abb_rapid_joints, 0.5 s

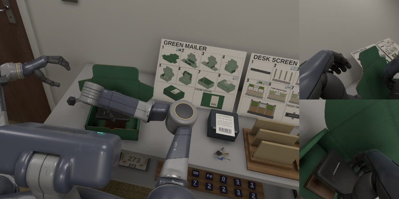R joints 4 101 -86 79 59 -100 64, 542 -2 845, 0 -31 -95, 100 0 0, 61, tips 15 10 124, 21 87 125, 4 86 125, -13 79 122, -27 83 109. L joints 31 66 -9 66 94 -89 -31, 587 205 985, 15 -76 -63, -51 49 -71, 62, tips 15 -8 124, 21 -85 125, 4 -85 125, -12 -87 122, -28 -88 109. Torso joints 341. Base. Camera -142 -133 1568, 73 -1 -68, 4 -100 6
T_ROB_R: MoveAbsJ [3.6,101.2,-85.7,78.8,59.1,-100.2,64.2], vmax, fine, tool0;
T_ROB_R: g_MoveTo 61.3;
T_ROB_R: Set_thumb [15.0,10.4,124.4];
T_ROB_R: Set_index [21.3,86.9,125.4];
T_ROB_R: Set_middle [4.4,86.4,125.1];
T_ROB_R: Set_ring [-12.5,78.5,121.5];
T_ROB_R: Set_little [-27.5,82.7,109.0];
T_ROB_L: MoveAbsJ [31.3,66.1,-8.9,65.5,94.3,-89.3,-31.0], vmax, fine, tool0;
T_ROB_L: g_MoveTo 62.2;
T_ROB_L: Set_thumb [15.0,-8.0,124.3];
T_ROB_L: Set_index [20.9,-85.1,125.1];
T_ROB_L: Set_middle [4.3,-85.4,125.1];
T_ROB_L: Set_ring [-12.2,-86.7,121.6];
T_ROB_L: Set_little [-27.7,-88.2,109.1];
Set_torso [341.3];
Set_base [0.0,0.0,0.0];

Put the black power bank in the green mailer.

T_ROB_R: MoveAbsJ [3.8,96.0,-90.5,80.7,55.5,-96.3,68.5], vmax, fine, tool0;
T_ROB_R: g_MoveTo 46.5;
T_ROB_R: Set_thumb [17.0,34.4,120.5];
T_ROB_R: Set_index [20.3,70.9,124.4];
T_ROB_R: Set_middle [4.4,78.4,124.1];
T_ROB_R: Set_ring [-12.6,78.4,121.5];
T_ROB_R: Set_little [-27.6,82.7,109.0];
T_ROB_L: MoveAbsJ [31.3,66.0,-8.9,65.6,94.3,-89.3,-31.0], vmax, fine, tool0;
T_ROB_L: g_MoveTo 62.5;
T_ROB_L: Set_thumb [14.7,-7.9,124.3];
T_ROB_L: Set_index [20.9,-85.3,125.1];
T_ROB_L: Set_middle [4.3,-85.2,125.0];
T_ROB_L: Set_ring [-12.2,-86.5,121.6];
T_ROB_L: Set_little [-27.8,-88.9,109.0];
Set_base [-0.1,0.2,0.0];
